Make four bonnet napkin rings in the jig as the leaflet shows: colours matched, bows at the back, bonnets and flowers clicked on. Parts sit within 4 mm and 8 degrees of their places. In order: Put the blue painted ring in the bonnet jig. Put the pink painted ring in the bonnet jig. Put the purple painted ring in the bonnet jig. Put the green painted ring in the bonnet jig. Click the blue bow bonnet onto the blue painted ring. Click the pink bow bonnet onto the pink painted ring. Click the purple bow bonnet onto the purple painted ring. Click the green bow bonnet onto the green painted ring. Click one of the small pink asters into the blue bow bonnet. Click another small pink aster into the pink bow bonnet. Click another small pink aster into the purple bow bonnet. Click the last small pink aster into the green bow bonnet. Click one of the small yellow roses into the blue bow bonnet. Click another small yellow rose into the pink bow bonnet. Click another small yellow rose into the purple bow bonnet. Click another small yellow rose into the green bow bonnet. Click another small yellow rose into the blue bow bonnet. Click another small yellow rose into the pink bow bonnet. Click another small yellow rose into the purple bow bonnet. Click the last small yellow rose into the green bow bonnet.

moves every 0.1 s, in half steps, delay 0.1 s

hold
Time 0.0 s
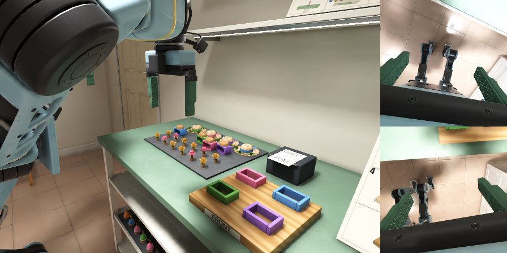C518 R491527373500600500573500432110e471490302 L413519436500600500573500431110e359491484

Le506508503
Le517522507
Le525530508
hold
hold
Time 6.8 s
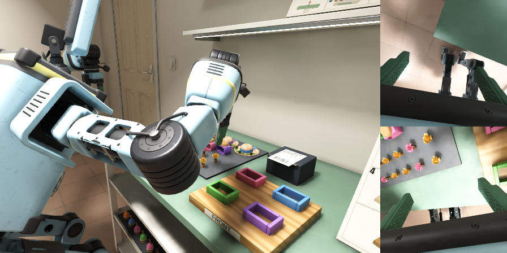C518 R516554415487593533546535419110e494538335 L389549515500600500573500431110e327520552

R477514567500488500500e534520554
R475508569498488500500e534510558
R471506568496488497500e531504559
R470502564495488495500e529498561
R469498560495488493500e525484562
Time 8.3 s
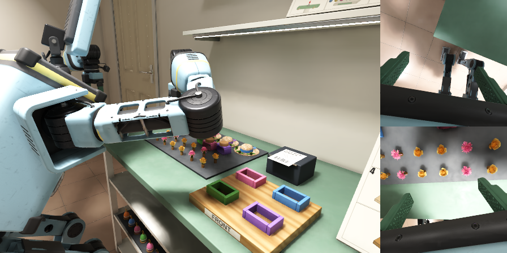C518 R496554456503599516571509430110e510528377 L389549515500600500573500431110e327520552

R492494513498498490500e497478518
R495496509497500491500e496478514
R495496505497500495500
R497496504498500498500
hold
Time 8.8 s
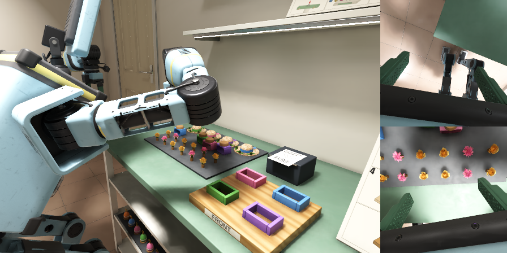C518 R494552459511599513572501431110e509523382 L389549515500600500573500431110e327520552

R500500500
hold
hold
R499506522500500498460
R497514546500502498460
R497524572500506500460
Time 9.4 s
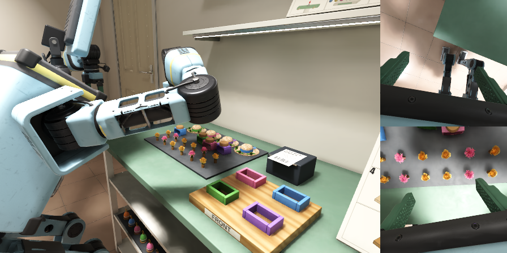C518 R494553462512598513572500431096e509522384 L389549515500600500573500431110e327520552

R496530590500508500465
R495532600500508498500
R494532604502508498500e482498592
R496532605502508498500
R496532605502510498500
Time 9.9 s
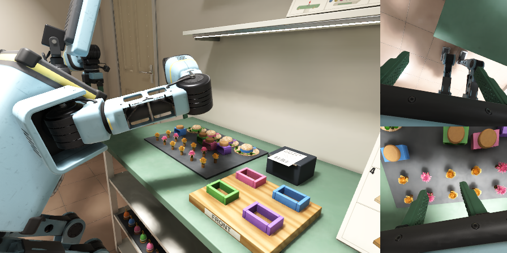C518 R492561488513598512567500426054e506523406 L389549515500600500573500431110e327520552

R494536602500510498500
R495538600500508498500
R495546596502506498500
R497550587
R499548559
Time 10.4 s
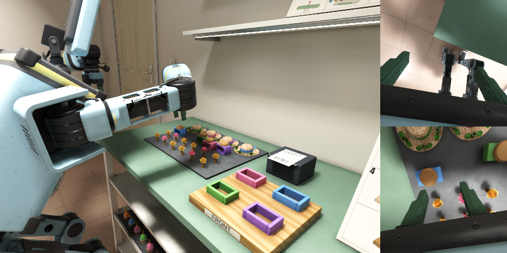C518 R490571514514598511562499421054e496527431 L389549515500600500573500431110e327520552

R501538533
R502522512
hold
hold
hold
R497514504500498500500e498500502
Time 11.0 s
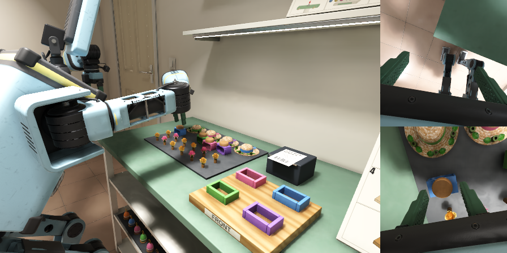C518 R490578521515598511562500421054e491532438 L389549515500600500573500431110e327520552

R497526506500494502500
R497530504500494502500
R500526500
R500514500
hold
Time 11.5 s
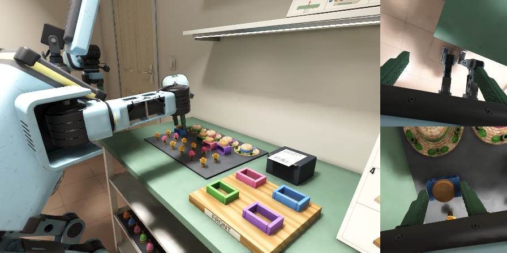C518 R490584522514598512564500423054e491534438 L389549515500600500573500431110e326519552

hold
R500500500500500500460
R500500500500500500460
R500500500500500500460
R500500500500500500490
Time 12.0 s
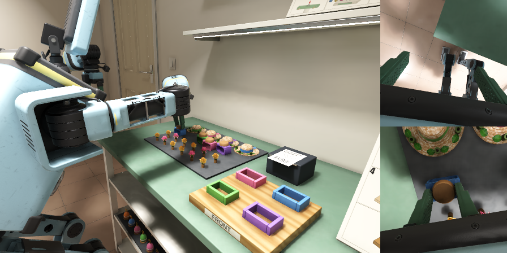C518 R490584522514598512564500423038e491534438 L389549515500600500573500431110e326519552

R500500500500500500490
R500500500500500500490
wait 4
R500478500
R503452496
R508428485
R519418469e514454472
R531426446
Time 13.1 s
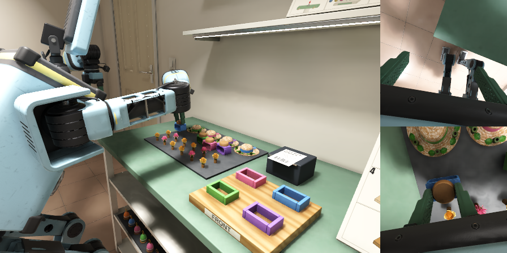C518 R491575520514598512564500423037e492530437 L389549515500600500573500431110e326519552

R540446425
R546472412
R549486408
R549496406e541502407
R549500404e535504406
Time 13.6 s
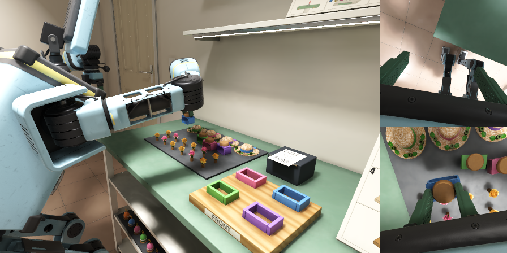C518 R501563500514598512564500423037e502525418 L389549515500600500573500431110e326519552

R551500405e527506405
R551498407500500502500e520506408
R551500407e514508409
R551500405e509510412
R551500405e504510412
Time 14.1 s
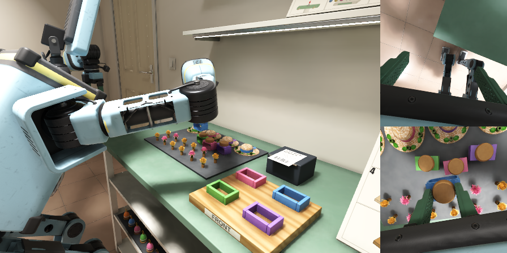C518 R515563475513598513564501423037e509526393 L389549515500600500573500431110e327520552

R551500407
R549500406
R549500406
R551500405
R551500405
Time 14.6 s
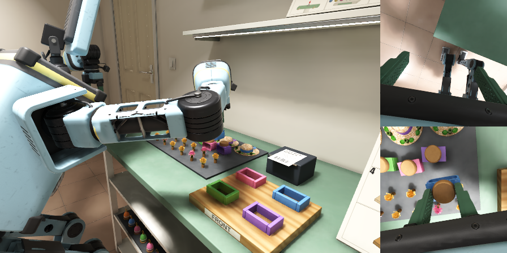C518 R529563450513598512564501423037e509530369 L389549515500600500573500431110e327520552

R551500407
R551500407e477504438 Le500500500
R551500405
R551500405
R551500407
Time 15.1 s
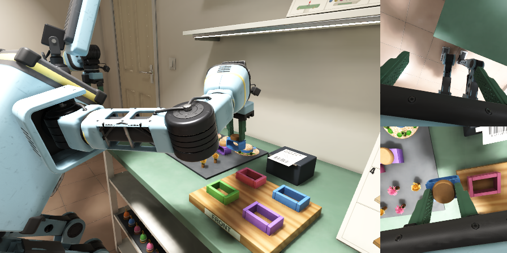C518 R543563424513598512564501423037e503533351 L389549515500600500573500431110e327520552

R551500407
R549500404
R549500404
R551502405
R551506407
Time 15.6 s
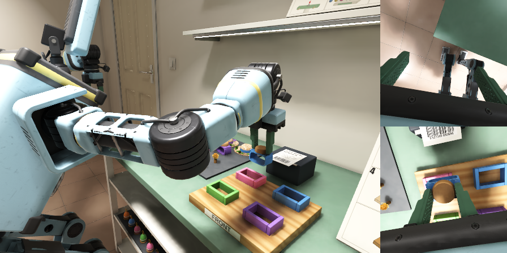C518 R557563399512598513564502423037e498535341 L389549515500600500573500431110e327520552

R546516410498502500500
R542526422
R529534446
R514536472
R505522491
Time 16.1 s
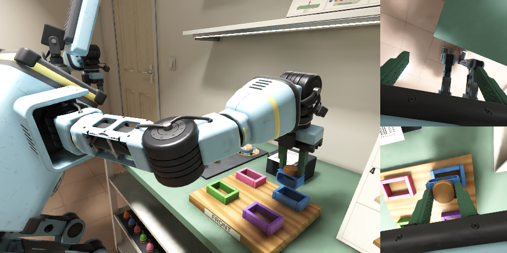C518 R569568378512599512564502423037e496537337 L389549515500600500573500431110e327520552

hold
hold
R502504502500500498500
R503512507500498498500
R503516507
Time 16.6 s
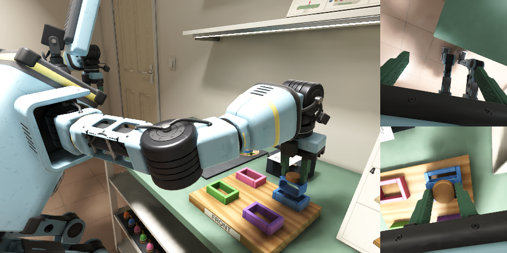C518 R570572377513598512564501423037e495537337 L389549515500600500573500431110e327520552

R503516505
R502516502
R500514502
R500508500
hold
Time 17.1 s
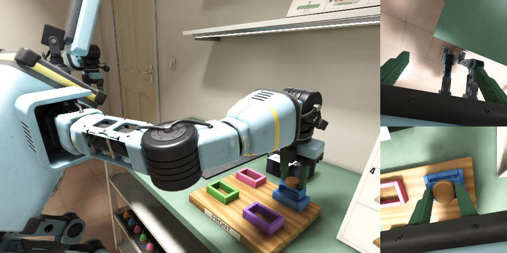C518 R570576378513598512565501424037e496538337 L389549515500600500573500431110e327520552

hold
R500500500
R500502500
R500510500
R500518500
R500520500
R500516500
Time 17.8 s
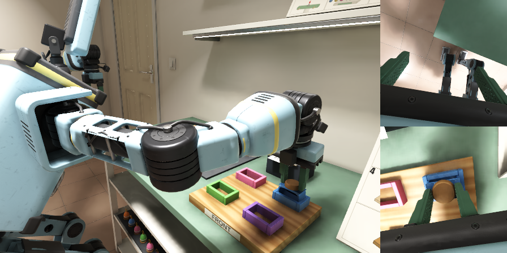C518 R570578378513598512565501424037e495538336 L389549515500600500573500431110e327520552

R500510498
R500504498500500498515
hold
R500502500
hold
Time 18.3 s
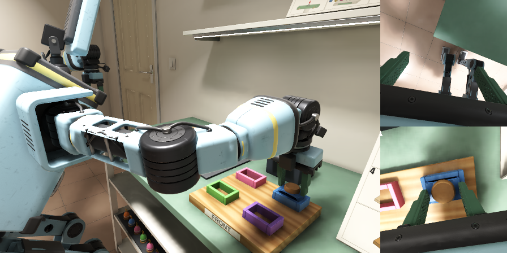C518 R570580377514598513564501424052e495538335 L389549515500600500573500431110e327520552

hold
hold
R497480508
R493462521
R478462551
R465474580
